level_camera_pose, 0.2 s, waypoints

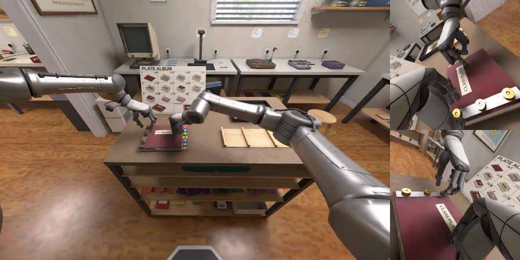R -107 473 496, -18 98 0, -63 -12 76, 0, tips 22 48 87, 18 54 135, 7 47 80, -11 44 72. L -261 450 538, 0 100 -1, -97 -1 -22, 34, tips 15 -26 134, 26 -76 136, 7 -76 135, -11 -43 71. Base. Head 0 42. Camera 517, 0 67 74, 100 0 0
R473618374482598500437488576000t500500500i500500500m500500500r500500500 L435612384500600499403499478034t500500500i500500500m500500500r500500500 B500500500 E500500

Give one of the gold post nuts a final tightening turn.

R473620374482598500437489577000t500500501i498508501m499500499 L435612388501600500411501455033t500501500m500501500 E501500
